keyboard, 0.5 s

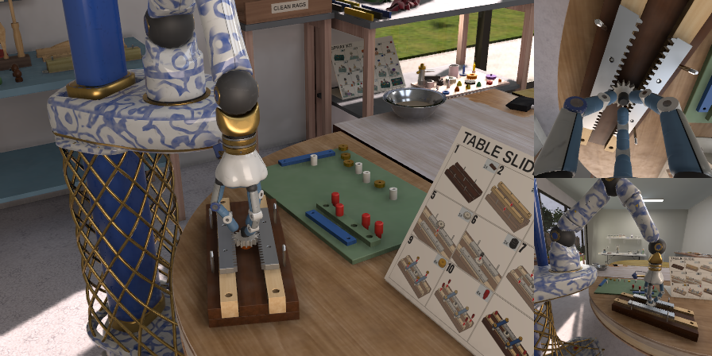R -67 581 1045, -1 100 0, 100 1 -1, 21, tips 0 -19 147, 16 9 146, -16 9 146. Base. Camera 1426, -2 42 91, 100 4 0

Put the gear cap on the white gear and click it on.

> r7 x1 thumb 0 3 0 index -1 -1 1 middle 1 -1 1
